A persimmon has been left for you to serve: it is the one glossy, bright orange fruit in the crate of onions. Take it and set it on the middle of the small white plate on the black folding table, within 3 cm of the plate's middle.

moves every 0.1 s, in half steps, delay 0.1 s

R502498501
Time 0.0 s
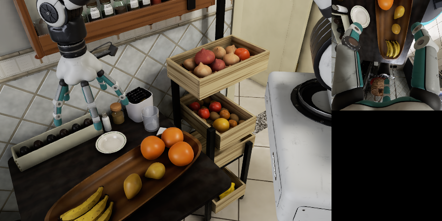C538 R443604394500600500479500402158t500410647i585472647m553573647r447573647l415472647e522481368

R510498509500502500500t500504500i496501500m498497500r502497500l504501500
R523500521500506500500t500507500i493502500m496494500r504494500l507502500
R541500539500508500500t500510500i491503500m494492500r506492500l509503500
R557500554500508500500t500510500i490503500m494491500r506491500l510503500
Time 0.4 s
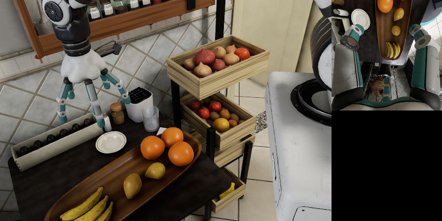C538 R446604397500600500476500403153t500415647i580474647m550568647r450568647l420474647e523480369

R566498567500510500500t500509500i490503500m494491500r506491500l510503500
R573500571500512500500t500506500i490504500m494491500r506491500l510504500
R577500574500512500500t500505500i490504500m493491500r507491500l510504500
R577502574500512500500t500505500i490504500m493491500r507491500l510504500
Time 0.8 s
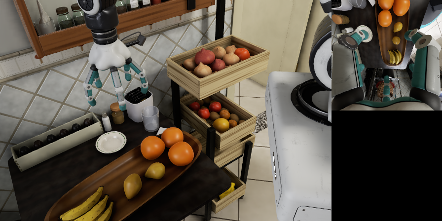C538 R461604411500600500469500405129t500426647i568478647m542558647r458558647l432478647e530477373

R575500573500512500500t500507500i490503500m493491500r507491500l510503500
R577502574500514500500t500508500i489503500m493491500r507491500l511503500
R577502574502514499500t500508500i489503500m493491500r507491500l511503500
R575500573502514499500t500508500i489503500m494491500r507491500l511503500
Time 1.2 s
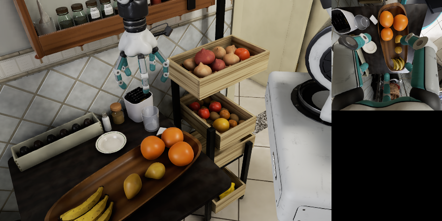C538 R477605427499600499459499409106t500434647i556482647m534547647r466547647l444482647e537476378

R575500573500516500500t500509500i496502500m497496500r503496500l504502500
R577500574500516500500t500509500i495502500m497496500r503496500l505502500
R577500574502514499500t500509500
R575500571502514499500t500505500
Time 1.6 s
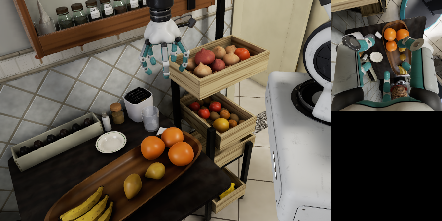C538 R493605444499600499449499414088t500445647i549484647m530541647r470541647l451484647e543475384

R575500571500516500500t500505500
R575500573500516500500t500504499i494502499m496495499r503495499l506502499
R575502573501516498500t500502500i499500500m500500499r500500499l501500500
R575502571502514499500t500501500
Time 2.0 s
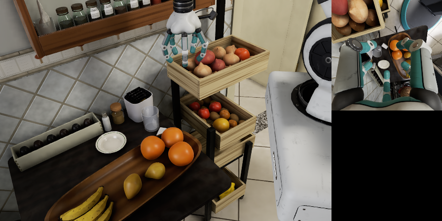C538 R509606460499600499440499420079t500451647i545486647m527538647r472538647l455486647e548477391

R575500571502514499500i502499500m502502500r498502500l498499500
R575500571500514500500
R575500571500514500500
R575500571502512499500
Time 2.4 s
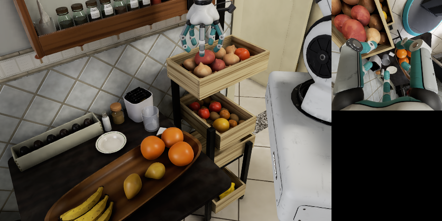C538 R526606476499600499431499427082t500451647i546485647m529539646r471539646l454485647e553480399

R575500571502512499500
R573500571500510500500
R573502571500510500500
R575502571502510499500
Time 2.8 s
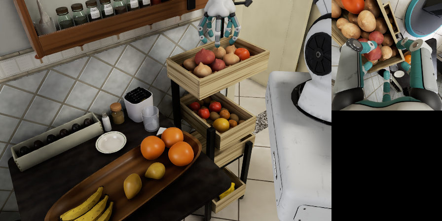C538 R542607492499600499425499433082t500451647i546485647m529539646r471539646l454485647e559486408

R575502571502508499500
R573506571
R570518568
R567530565
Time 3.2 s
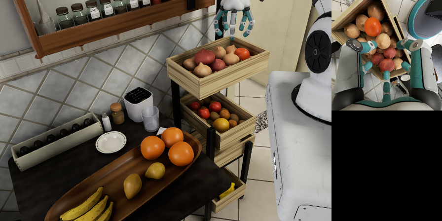C538 R558608508500600500422499437082t500451647i546485647m529539646r471539646l454485647e565494418

R557538554
R546542542
R530538527
R518530518
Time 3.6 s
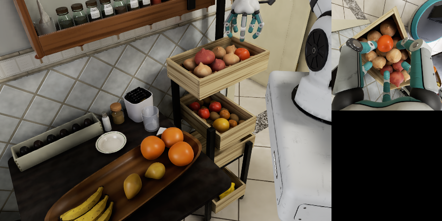C538 R570617519500600499422499437082t500451647i546485647m529539646r471539646l454485647e570507428

R508518509
R504506501
hold
hold
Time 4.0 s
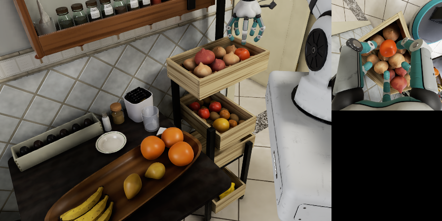C538 R572621521500600500423500437082t500451647i546485647m529539646r471539646l454485647e572512430

hold
hold
hold
R499496496
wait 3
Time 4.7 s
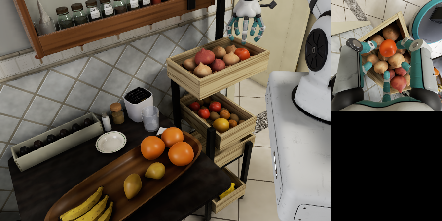C538 R572620521500600500422500437082t500451647i546485647m529539646r471539646l454485647e571511430

R497516495t500503500i498501500m499499500r501499500l502501500
R495534495500502500500t500502500
R493548494t500505499i493502499m496494499r504494499l507502499
R493554494t500503500i498501500m499498500r502498500l502501500
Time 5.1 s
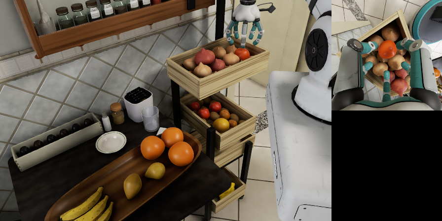C538 R571625521500600500422500437079t500453647i545485647m528539646r472539646l455485647e571513431

R495550495t500501500r501500500
R499542496500500500500t500504499i496501499m498497499r502497499l504501499
R501530498t500501500i499500500m499500500r500500501l501500500
R501522498t500505500i496501500m497497500r502497500l504501500
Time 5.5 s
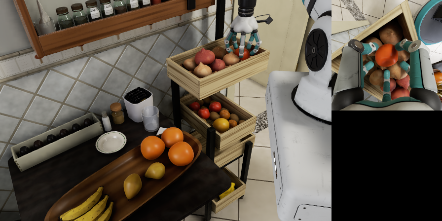C538 R570636520500600500422500437071t500457646i541487646m526535646r474536646l459487646e571518433

R501510498t500507501i494502501m496495501r504495501l506502501
Ri491503500m494493500r506492500l509503500
Rt500505500i496501500m497497500r503497500l504501500
Rt500499499i501500500m500501500l501500500
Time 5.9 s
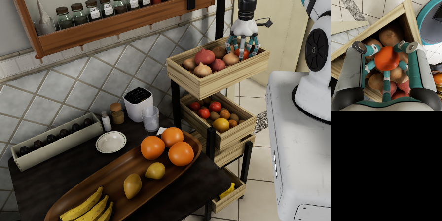C538 R571638520500600500422500437061t500462647i537488647m523531647r477531647l464488647e571520434

Rt500505498i495502498m498496499r503496498l505502498
Rt500509497i489503496m494492497r506492497l510503496
Rt500511497i485505495m492489496r507489496l513504495
Rr507490496l512504496
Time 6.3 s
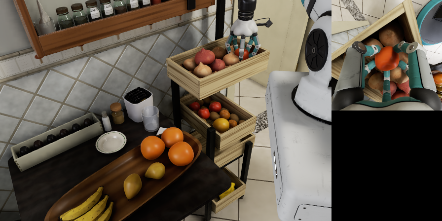C538 R571638520500600500422500437059t500463646i536488646m522530646r478530646l465489646e571520434

hold
Ri487504496
hold
hold
R499484498
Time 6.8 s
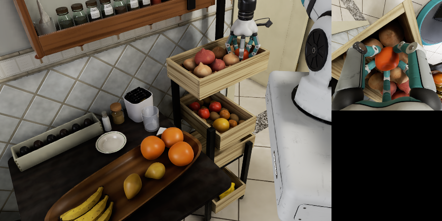C538 R571638520500600500422500437057t500464646i536489646m522530646r479530646l466489646e571520434

R499468498
R501448498
R501430496
R504414493
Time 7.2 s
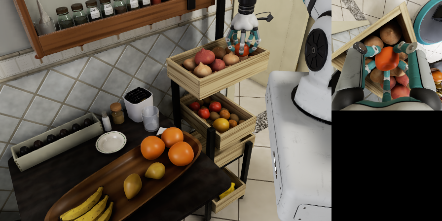C538 R570631520500600500422500437057t500465646i536489646m522530646r479530646l466489646e571517433

R505406489
R508414488
R508432488
R505462491
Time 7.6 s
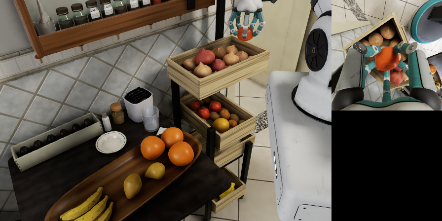C538 R572612518500600500422500437057t500465646i536489646m522530646r479530646l466489646e571506427

R501486496
hold
hold
R484494475
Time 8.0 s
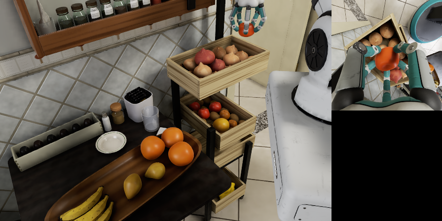C538 R572610518500600500422500437057t500465646i536489646m522530646r479530646l466489646e572503425

R469492449500498500500
R451490432500496500500m494490496
R439492422500494500500
R429496420502494501500
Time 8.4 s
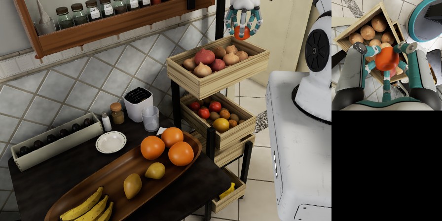C538 R564608507500600500423500436057t500465646i536489646m522530646r479530646l466489646e569496420

R425498420501492502500
R419500425499492502500
R416504428499490502500
R415506432501490502500
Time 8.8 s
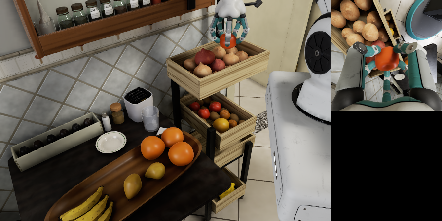C538 R547609490499600501427500432057t500465646i536489646m522530646r479530646l466489646e562486410

R415506434501490502500
R414508436501488502500
R411510439501488502500
R409512441501488502500
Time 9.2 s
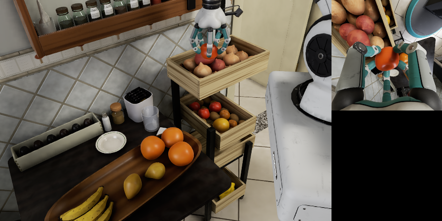C538 R528611476498600502433500425057t500465646i536489646m522530646r479530646l466489646e555482403

R408512443501488502500
R410514443501488502500
R410514445501488502500
R409518447501488502500
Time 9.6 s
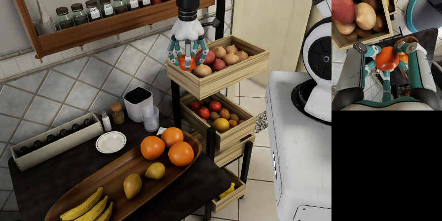C538 R507615464497600503440501420057t500465646i536489646m522530646r479530646l466489646e547481398

R408520449501488502500
R410524451501488502500
R412530452501488502500
R411536456501488502500
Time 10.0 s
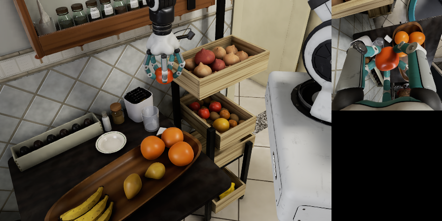C538 R487620454495600504448501415057t500465646i536489646m522530646r479530646l466489646e537484396

R412540458501488504500
R415546461501490504500
R416552466501490502500
R417558470501492502500m494489496r506490497l511503497
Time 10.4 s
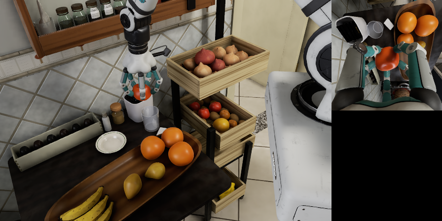C538 R467630445494600505455501411057t500465646i536489646m522530646r479530646l466489646e525491395

R420562473501492502500
R424566476501492502500i486503496
R426570481501492502500
R434570485
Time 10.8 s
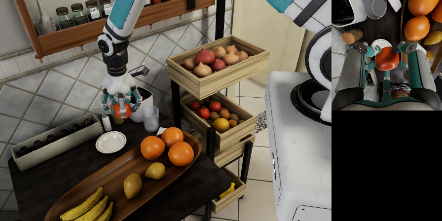C538 R449645440493600505461502408056t500464646i536488647m522529646r479529646l466489646e511505396

R441566489501498502500
R456554494
R470538496
R486518498
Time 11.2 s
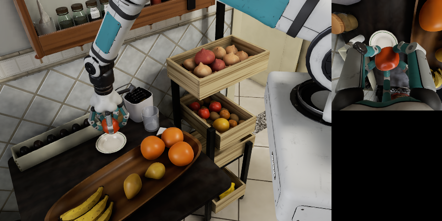C538 R437659438492600506462502407056t500464646i536488647m522529646r479529646l465489646e502520396

hold
hold
hold
hold
hold
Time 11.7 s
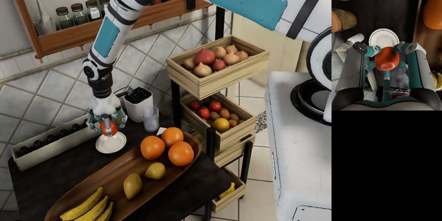C538 R436660437492599506462502407056t500464646i536488647m522529646r479529646l465489646e501523396

R504496501
Ri486504495m493490495r505490496l512503496
hold
hold
R496518505
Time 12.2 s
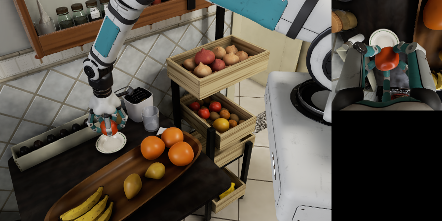C538 R436660438492599506462502407056t500464646i536488647m522529646r479529646l466488646e501523397

R492538512
R490552514
R490554512
R494550507
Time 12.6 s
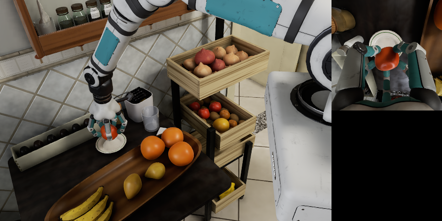C538 R434669440492600505462502407056t500464646i535488647m522529646r479529646l466488646e499531398

R496540505
R497528503
R499518502
hold
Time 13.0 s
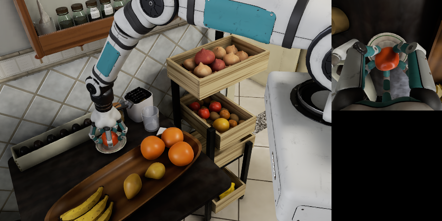C538 R433678441492600505462502407056t500464646i535488647m522529646r479529646l466488646e498541399

R502500499
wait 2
Rt500506498i490503496m495493497r504494497l509503497
Rt500502499i496501499m498497499r501498499l503501499
Rt500499500i501500500m501500500r500500501l499500500
Rm501501500r500500501
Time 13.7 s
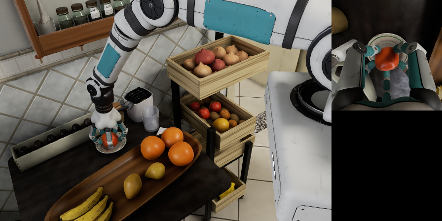C538 R433679441491599506462502407058t500463647i536488647m522530646r478530646l465488646e497542399

R502496499r500499500
R502482499r500500499
R505462497t500498500i502499500m501502500r499501499l498499500
R509436492t500493500i506498500m503505500r496505500l494498500
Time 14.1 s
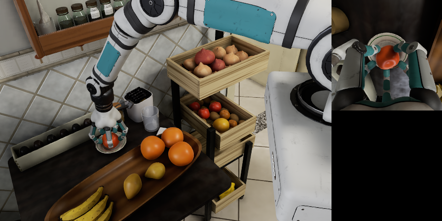C538 R433676441491599506462502407059t500463647i537488647m523531646r478530646l464488646e498540399

R515420484t500490500i509497500m506508500r494508500l491497500
R523410471t500489500i510497500m507509501r494509501l490497500
R528412460i506498500m505506501
R526428460
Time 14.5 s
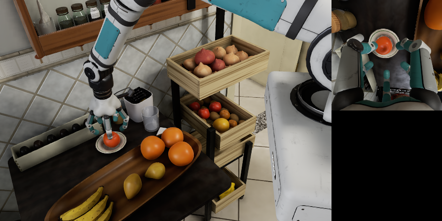C538 R437659437491599506462502407079t500452647i546485647m528539646r472538647l455485647e500524397

R522448467r499502500
R514472481l499500500
Rl499500500
hold
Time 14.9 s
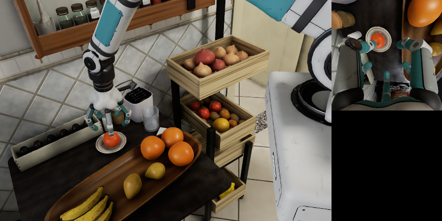C538 R441650431491599506462502407084t500450647i547485647m530540647r471540647l453484646e504511392

hold
hold
hold
hold
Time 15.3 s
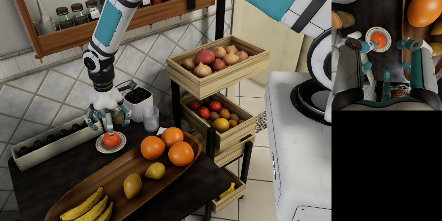C538 R441650431492599506462502407085t500450647i547485647m530540647r471541647l452484646e504511392

hold
hold
hold
hold
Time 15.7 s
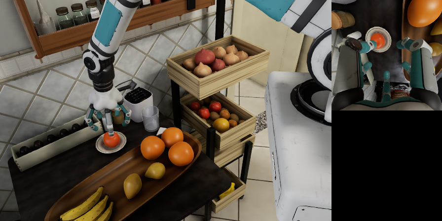C538 R441650431492599506462502407085t500450647i547485647m530540647r471541647l452484646e504511392

done
